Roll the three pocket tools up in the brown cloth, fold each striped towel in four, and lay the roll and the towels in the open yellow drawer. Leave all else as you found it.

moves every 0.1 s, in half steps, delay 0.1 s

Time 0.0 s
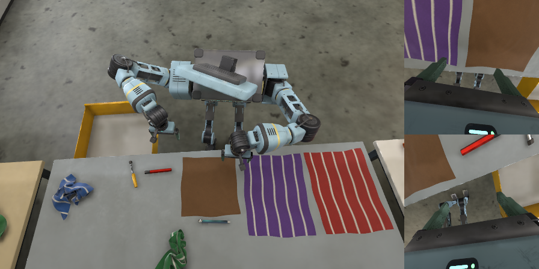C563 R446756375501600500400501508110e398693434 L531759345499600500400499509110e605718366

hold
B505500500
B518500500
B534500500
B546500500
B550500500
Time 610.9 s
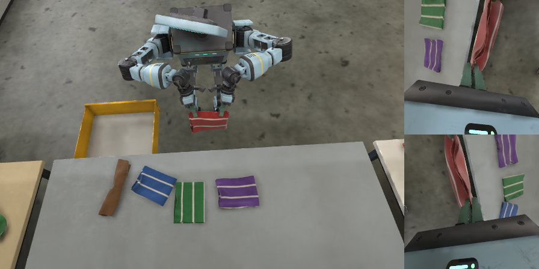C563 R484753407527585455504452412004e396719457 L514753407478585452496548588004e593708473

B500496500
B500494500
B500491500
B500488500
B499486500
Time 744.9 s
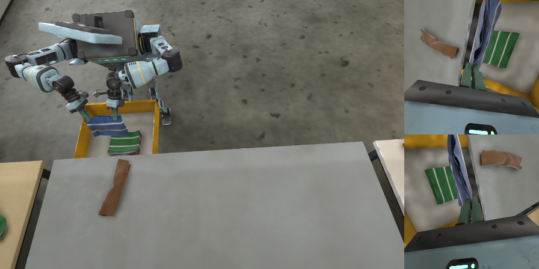C563 R339755403527585455505452412004e251709458 L371755404478585452496548588004e452713465

hold
hold
hold
hold
hold
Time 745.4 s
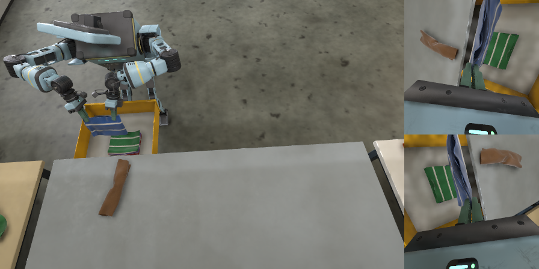C563 R338755403527585455505452412004e251709458 L370755404478585452495548588004e451713465

hold
hold
hold
hold
hold
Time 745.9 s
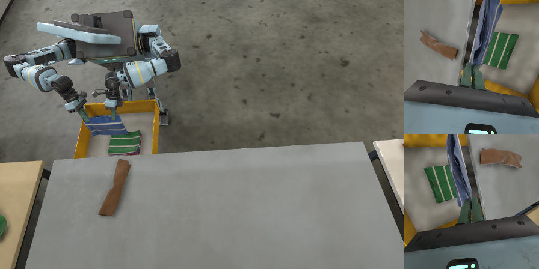C563 R338755403527585455505452412004e251709458 L370755404478585452495548588004e451713465

hold
hold
hold
hold
hold
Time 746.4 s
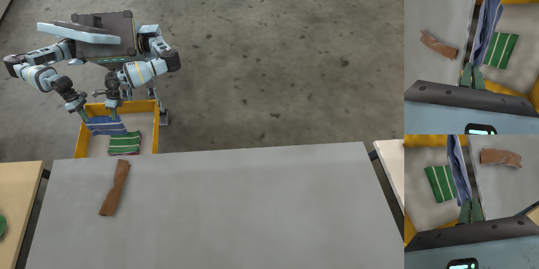C563 R338755403527585455505452412004e251709458 L370755404478585452495548588004e451713465

hold
hold
hold
hold
R501516490 L501516490
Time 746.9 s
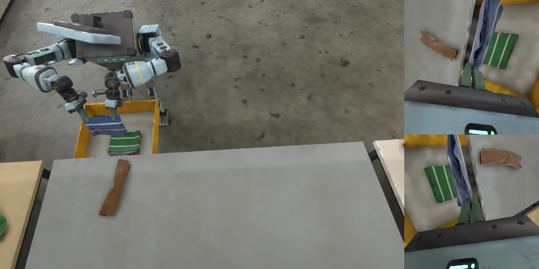C563 R338755403527585455505452412004e251709458 L370755404478585452495548588004e451713465

R502534480503500501500 L504534481503500501500
R504548472 L506548472
R504552469503498501500 L506552468503498501500
R504554472 L504556472504498500500
R502554473503500501500e512522485 L503556475e494526490
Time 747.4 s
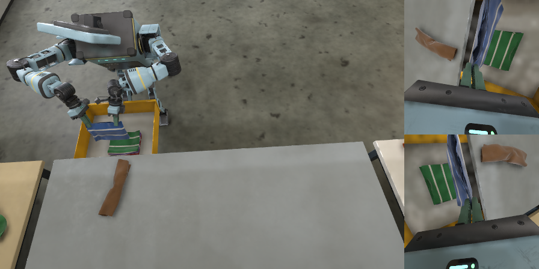C563 R339765396527586457506454411004e254716453 L371765397478586454494546589004e450720461

R501554476 L503556479e494524490
R502556480 L503556482503500501500e494526490
R499558484 L501558483e494528490
R499556487502500499500 L502556485
R499552491 L501552490
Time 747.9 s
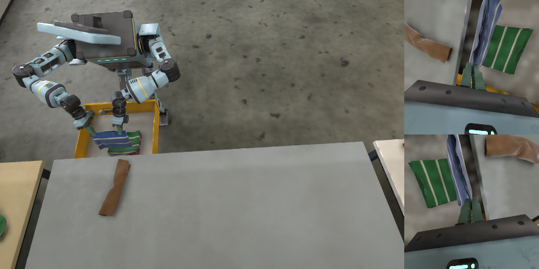C563 R339780391527587458505455411004e256723450 L372780392478587456495544590004e448727458

R499548494 L501546494
R499542498498500501500 L500540500
R500536500 L501538502497500499500
R499534503496500500500 L501536502
R500536504496500500500e501512497 L500536504496500500500
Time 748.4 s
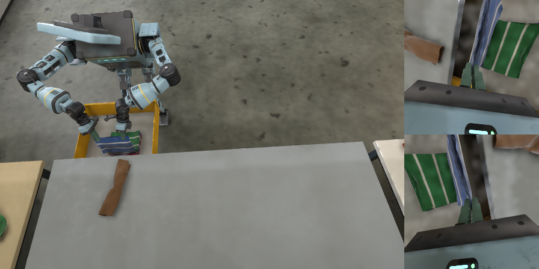C563 R339792390528586458505455411004e257728449 L372792391478586455495545589004e448734457

R499540513496500500500e499508498 L499536513494500499500
R499540522493500500500 L499540522493500500500
R497540533493500500500 L499540532493500500500e509512504
R497544540493500500500 L497544540493500500500
R496544543493500500500 L496542543492500498500
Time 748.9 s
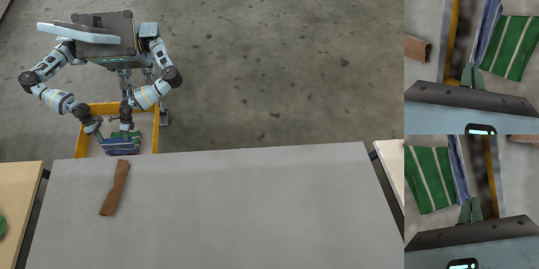C563 R339802395528583452505449414004e254733449 L371803396478583449495551586004e450738458

R497544544493500500500 L497544544493500500500
R499542543491500501500 L499542543493500500500
R498542542491500501500 L498542542492500498500
R498544542491500501500 L498542542490500499500
R498544542489500502500 L498540542488500500500
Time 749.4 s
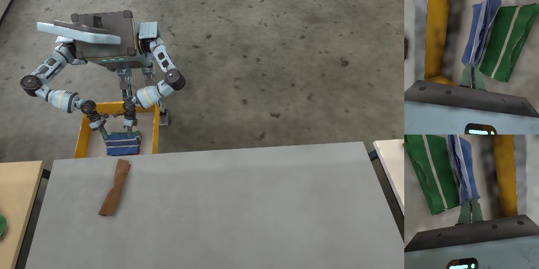C563 R338814407528579446505443418004e251742449 L371814408479579443495557582004e453747459

R497538537488500500500 L497536537488500500500
R497532533488500500500e497532502 L497530533489500497500
R497526525491500501500 L497526525489500497500e498524501
R498520520491500501500 L498520520490500499500
R501516516491500501500 L500516514493500500500
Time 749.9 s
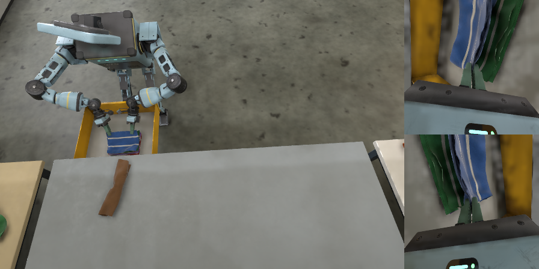C563 R338822415528574438505435424004e251751450 L370823416479573435495566575004e453755460

R499514513491500501500 L500512512493500500500
R499506506494500499500 L500506507494500499500
R499502503
hold
hold
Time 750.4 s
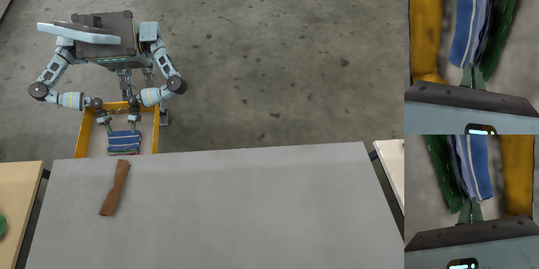C563 R338825417529570435504431428004e251754451 L370825418480571432495569573004e453758461

R500498496500500500510 L500498496500500500510
R500498493503500501512 L500498493503500501512
R501496490 L501498490
R501496490503500501508 L501496490503500501508
R501496490504500500500 L502496492503500501500
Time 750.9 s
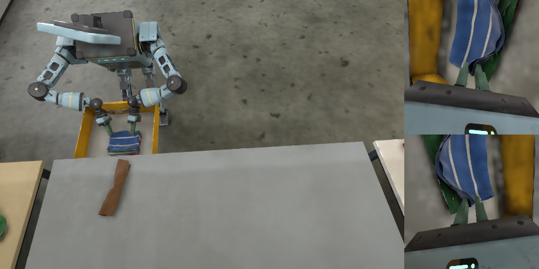C563 R338824416528571436504432427023e251752450 L370824417479571433495568574023e453757461

R501496494504500500504 L501496494504500500504
R500498507510500501500 L500498507510500501500
R499498522517500501500 L498498523517500501503
R499496532519500500500 L499496532520500502500
R498492534521500499506 L497492533520500502503e503476498
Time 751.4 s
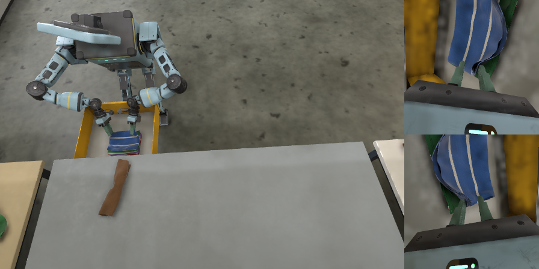C563 R338823418528577443505440420028e251749450 L370824419479577440495560580031e454754461

R499478524519500500500e497464499 L497480525517500501500
R501464513514500500500 L498466515514500500503
R503452505510500501500 L500452504510500501500
R503444501507500500504 L502444499507500500500
R502430492502500499500 L499432491
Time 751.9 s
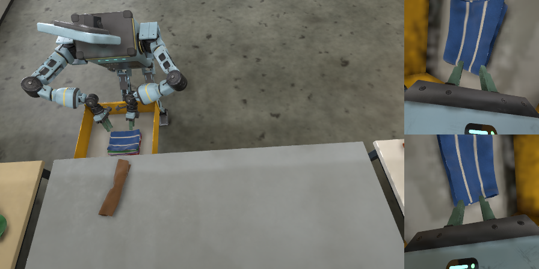C563 R337815423528584454505451413038e249739451 L370815424478584451495549587037e455745461

R500422486e494446509 L500424486500500500503e505448504
R502418480e494446509 L502420480e504444507
R501418476497500499500e496448512 L501420476497500499500
R501422468494500499500 L500422467496500500500
R503426463494500499500 L502426461494500499500
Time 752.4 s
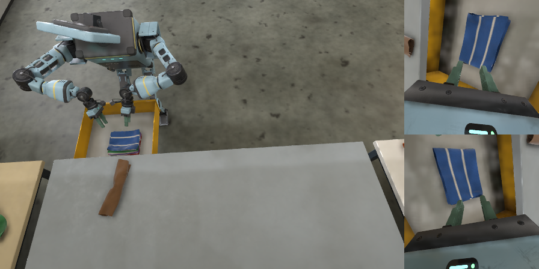C563 R338794418528584453505450414038e247726453 L370795419478584450495550587040e456732462

R504424453493500500500 L504424453493500500500
R503428448493500500500 L504428450493500500500
R504436453493500500500 L504438453493500500500e493466504
R502448461493500500500e508476505 L502448461493500500500e493472504
R500470477 L502470477
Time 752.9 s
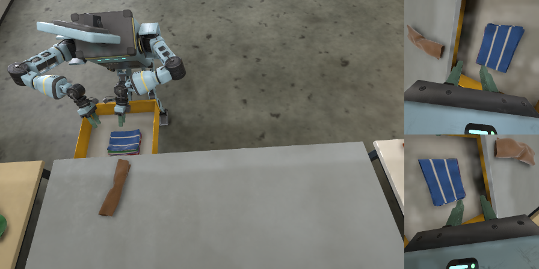C563 R339776406528581448505445417038e249719455 L371776407478581445495555583040e455723463

R499488491
hold
hold
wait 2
L500502500
hold
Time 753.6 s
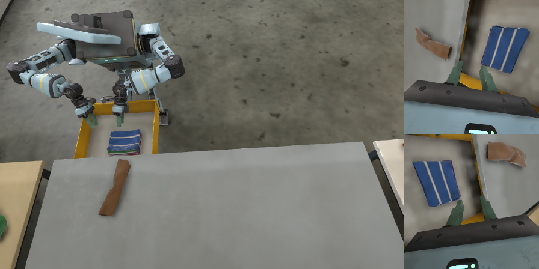C563 R338773404528580447505444418038e249718455 L371773405478580444495556583040e455723463

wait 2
B500501500
B500503500
B500506499
B500509499
B500512498
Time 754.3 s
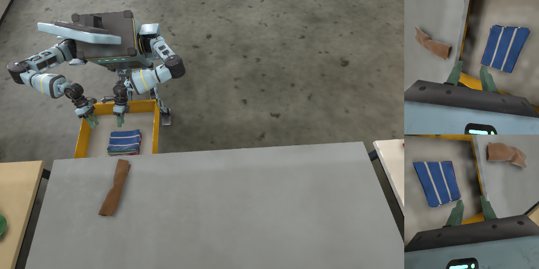C563 R340773404528580447505444418038e251718455 L372774405478580444495556583040e457723463

B500516498
B501519498
B501521498
B500523497
B500526497
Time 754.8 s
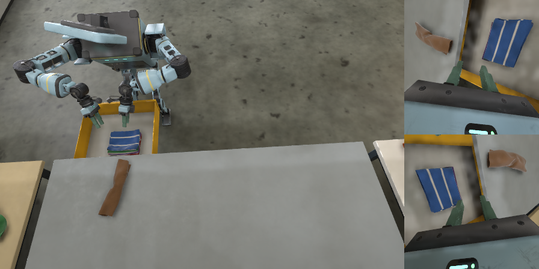C563 R348773404528580447504444417038e260718457 L381774405478580445496556583040e466723462

B501529497
B501531496
B501533496
B500534496
B500536496
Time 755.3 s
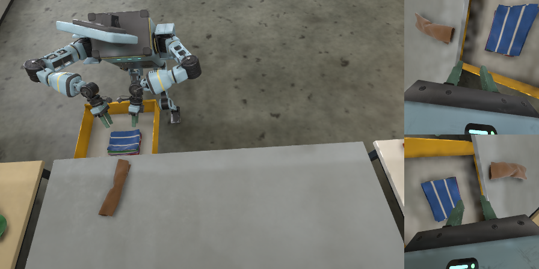C563 R363773405527580446503444417038e276718458 L395774405477580445497556583040e482723461

B501537496
B501538496
B501539495
B501539495
B501539495
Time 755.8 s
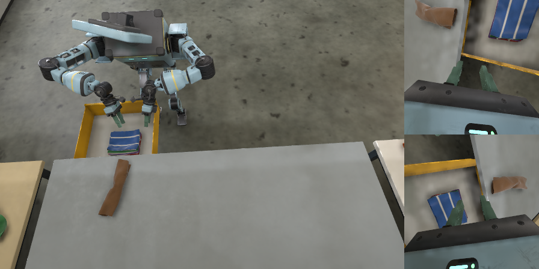C563 R381773406526580446502444417038e295718460 L413774405476580445499556583040e501723460

B501540496
B501540495
B501539495
B501538496
B500537496
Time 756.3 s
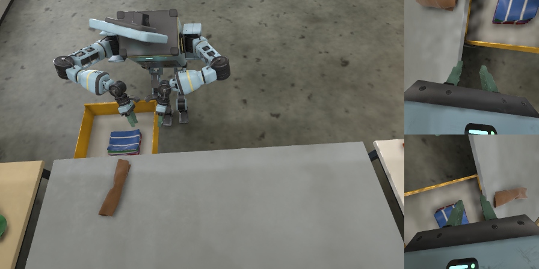C563 R400773406525580445500444417038e315718462 L432774405475580446500556583040e521723458

B500535496
B501534496
B501532496
B501531496
B500528497
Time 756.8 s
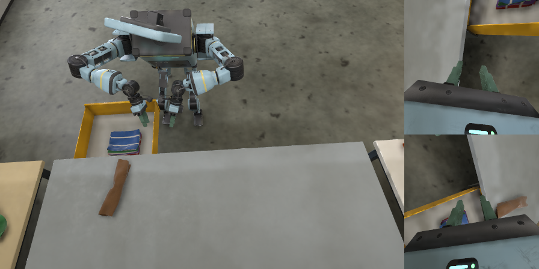C563 R416773405524580445499444417038e332718463 L449774404474580446501556583040e538723456

B500526497
B500523497
B501521497
B501518498
B500515499
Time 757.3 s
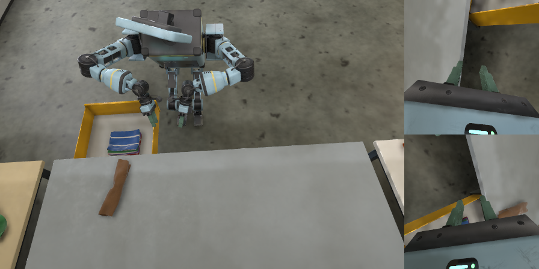C563 R428773405523580445498444417038e343718464 L460774404474580446502556583040e549723454

B500512499
B500509499
B500506499
hold
B503502497
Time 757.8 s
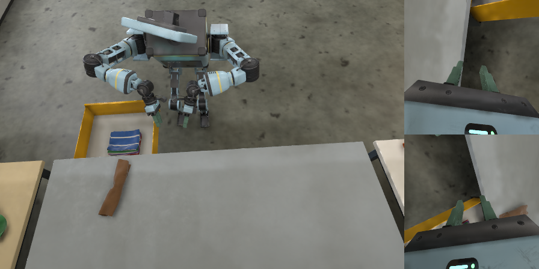C563 R432773405523580445498444417038e347718464 L465774403473580446502556583040e553723454

B510505491
B519510484
B528515477
B535519470
B542521464
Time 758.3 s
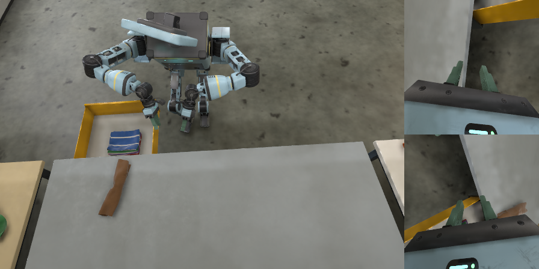C563 R429773397520580443493444418038e347718460 L461773394471580448507556582040e552723436

B548524459
B553527454
B557528451
B560529448
B562530447
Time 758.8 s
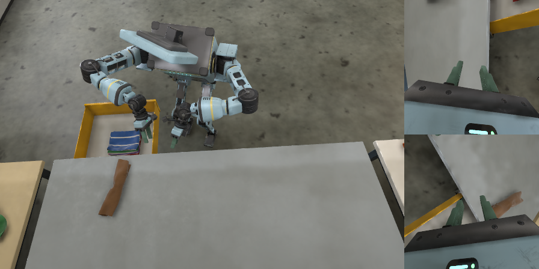C563 R416773375510580441480444420038e346718450 L447774366462580454521556580040e543723391

B562531446
B562530447
B560529449
B556528452
B552526455
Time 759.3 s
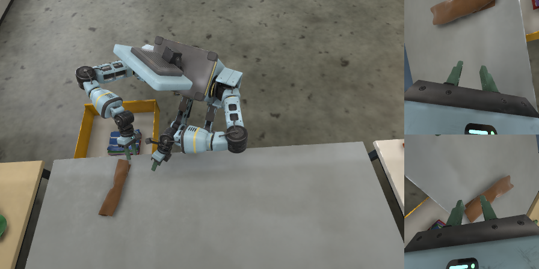C563 R396773351499580440464444425038e342718439 L424774336454580462536556575040e524723343

B547523460
B540520465
B533517471
B525513478
B517509485
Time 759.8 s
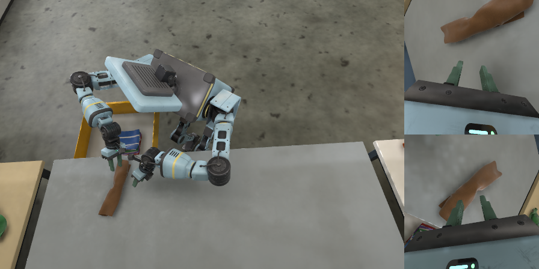C563 R379773338491580441455444431038e338718433 L406774319449580469546556569040e507723315

B508505493
hold
hold
hold
hold
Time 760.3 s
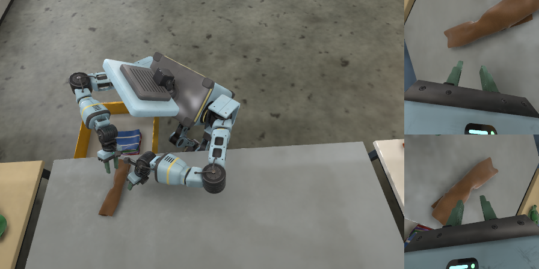C563 R377773337490580441453444432038e338718432 L404773318449580469547556568040e505723312

hold
hold
hold
R499502498504512495506 L512498500
R499504494510522489511 L524498501
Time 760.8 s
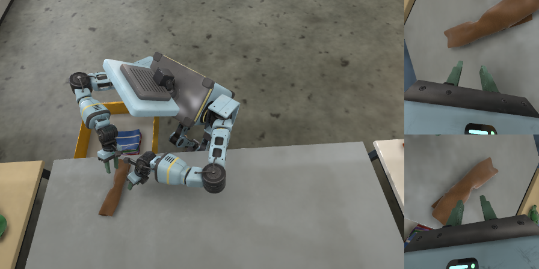C563 R377773337489581442450445433044e338718431 L404774317449580469547556568040e506723312

R499504491511526488500 L534496502
R498506489512528490505 L537496503
R497506488512528490500 L540494503
R499506487511528488505 L543494501
R499506487511528488500 L548494501
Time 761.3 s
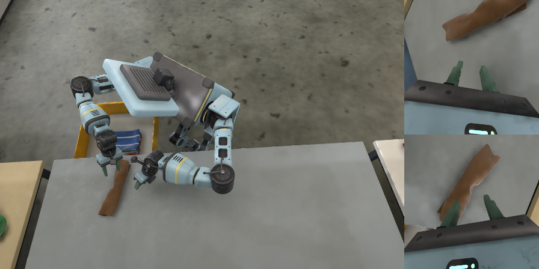C563 R376775334485588455429459443059e343717423 L415772318449580469547556568040e516723311

R498506485511528488505e521494470 L552494503
R498506485511526488500 L554494504
R499504484511526488505 L554494504
R499506484512528490500 L554494504e554498511
R498506482512528490505 L553494502
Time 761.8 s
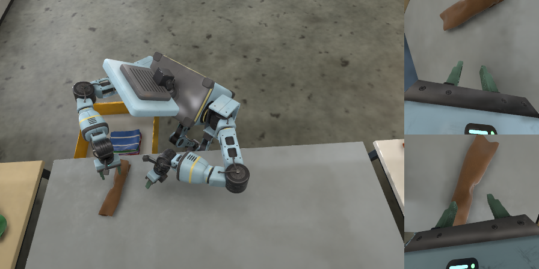C563 R376776329485594470412473460069e348717415 L429771319449580469547556568040e531724313

R499506484511526488500 L556494503
R499506484510526489505 L556494503
R498506485510528489500 L553492502
R500506486511528488505 L552494503
R500506486511528488500 L547494504
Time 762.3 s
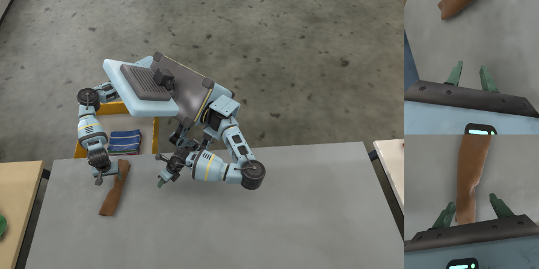C563 R376778325489598482403485480084e353720408 L442769319449580469547557568040e544726316

R500506486512526490505 L546494502
R500504488512526490500 L543494501
R501504490510526489505e524506478 L539496502
R499504491510528489500 L532496501
R500502493510526489500 L527498502
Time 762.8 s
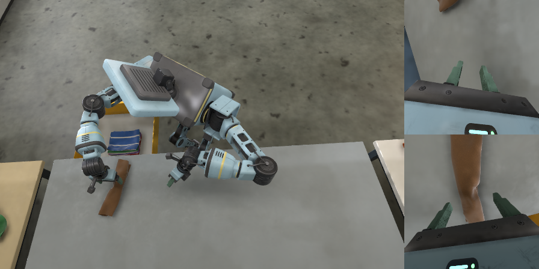C563 R376779322497600497400497506094e361724400 L455768320449580469547556568040e559730323

R502502496507516493500 L515500502
L506500501
hold
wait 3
L499498498
hold
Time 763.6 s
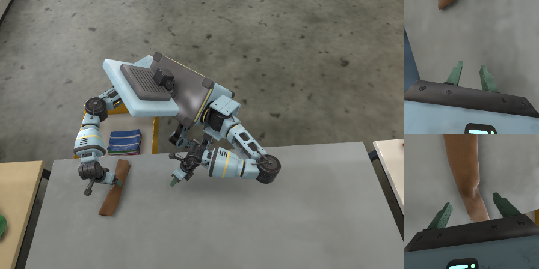C563 R376779321500600500401500513094e363725398 L457767320449580469547556568040e561731324

hold
hold
R504524500500500500497
R506550499
R506562499
R504558500500500500496
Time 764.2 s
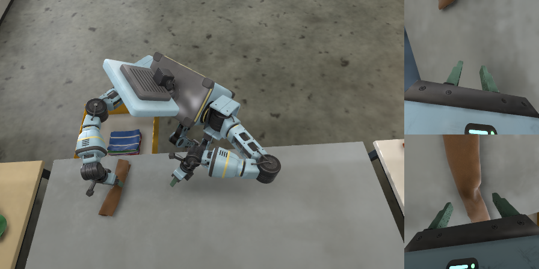C563 R377786321500600500401500513091e362729397 L457767320449580469547556568040e561731324

R503550501e499518498
R500542500
R500534500
R500530500
R500516500
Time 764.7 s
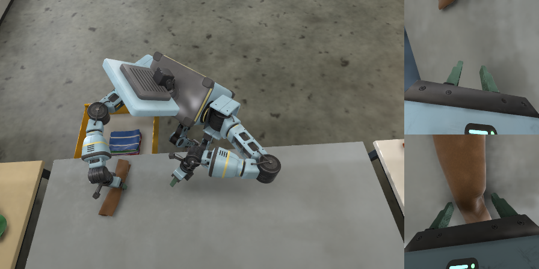C563 R378798321500600500401500513087e362734397 L457767320449580469547556568040e561730324

hold
hold
R500498500500500500494
hold
R500500500500500500494
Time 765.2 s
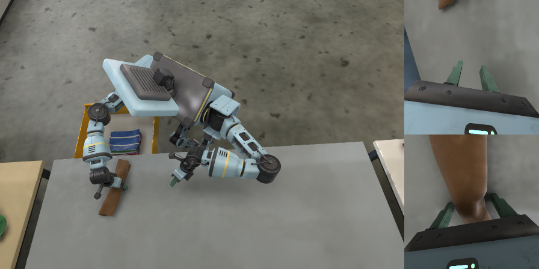C563 R378799321500600500401500513081e362734397 L457767320449580469547556568040e561730324

R500500500500500500494
hold
R500500500500500500494
hold
hold
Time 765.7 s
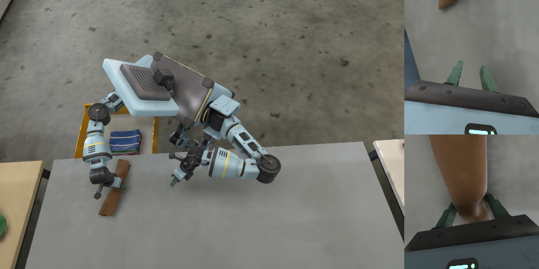C563 R378799321500600500401500513069e362734397 L457767320449580469547556568040e561730324

R500500500500500500494
hold
R500500500500500500494
hold
R500500500500500500494
